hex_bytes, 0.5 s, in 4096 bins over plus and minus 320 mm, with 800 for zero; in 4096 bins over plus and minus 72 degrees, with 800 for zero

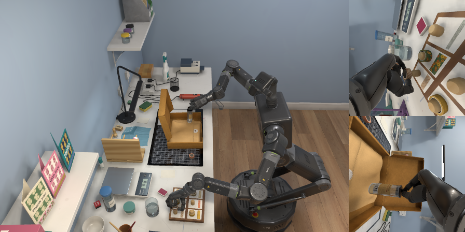R 52 1229 1612, -70 60 39, -58 -17 -79, 0, tips 16 40 124, 17 52 126, 6 45 64, -10 43 57, -22 42 52. L -67 1379 908, -19 84 -52, 94 0 -34, 16, tips 17 -25 106, 17 -67 108, 7 -45 63, -10 -42 56, -22 -42 51. Base. Camera 1436, -3 63 78, 100 5 0

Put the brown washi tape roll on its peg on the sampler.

800800800800800800FFF800800800800800800800800800800800800800800800854802887800800800FD3800800800800800800800800800800800800800800800800800800
